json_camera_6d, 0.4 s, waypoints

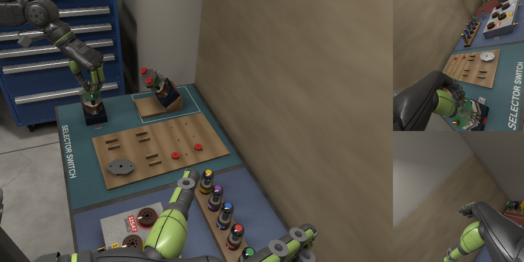R 43 70 291, 54 -43 72, 83 39 -39, 96, tips 15 -12 123, 21 106 124, 4 106 125, -13 107 122, -28 104 102. L -302 -122 899, -3 74 68, -95 -23 21, 3, tips 15 -36 124, 24 -55 125, 6 -53 125, -10 -43 56, -22 -42 51. Base. Camera 684, 9 -72 -69
{"right": {"position": [0.043, 0.070, 0.291], "rotation": [0.113, -0.811, -0.574, 0.833, 0.393, -0.390], "gripper": 0.096, "thumb": [0.015, -0.012, 0.123], "index": [0.021, 0.106, 0.124], "middle": [0.004, 0.106, 0.125], "ring": [-0.013, 0.107, 0.122], "little": [-0.028, 0.104, 0.102]}, "left": {"position": [-0.302, -0.122, 0.899], "rotation": [-0.309, 0.637, -0.706, -0.951, -0.226, 0.212], "gripper": 0.003, "thumb": [0.015, -0.036, 0.124], "index": [0.024, -0.055, 0.125], "middle": [0.006, -0.053, 0.125], "ring": [-0.010, -0.043, 0.056], "little": [-0.022, -0.042, 0.051]}, "base": [0.000, 0.000, 0.000]}

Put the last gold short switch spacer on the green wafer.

{"right": {"position": [0.043, 0.070, 0.291], "rotation": [0.114, -0.811, -0.574, 0.833, 0.393, -0.390], "gripper": 0.096, "thumb": [0.015, -0.012, 0.123], "index": [0.021, 0.106, 0.124], "middle": [0.004, 0.106, 0.125], "ring": [-0.013, 0.107, 0.122], "little": [-0.028, 0.104, 0.102]}, "left": {"position": [-0.303, -0.117, 0.903], "rotation": [-0.309, 0.637, -0.706, -0.951, -0.226, 0.212], "gripper": 0.000, "thumb": [0.015, -0.043, 0.122], "index": [0.023, -0.051, 0.123], "middle": [0.006, -0.049, 0.123], "ring": [-0.010, -0.044, 0.056], "little": [-0.021, -0.042, 0.051]}, "base": [0.000, 0.000, 0.000]}
